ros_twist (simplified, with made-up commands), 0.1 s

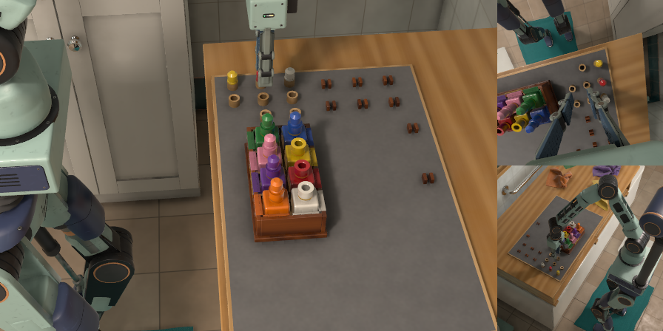R 435 168 115, 0 -1 -100, -1 100 -1, 33. Base. Camera 333 -857 1037, 5 65 -76, 100 -8 0

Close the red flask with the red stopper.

twist: {linear: {x: 0.001, y: 0.154, z: -0.083}, angular: {x: 0.00, y: 0.00, z: 0.00}}
gripper: {position: 0.033}
cmd_vel: {linear: {x: 0.000, y: 0.000}, angular: {z: 0.00}}
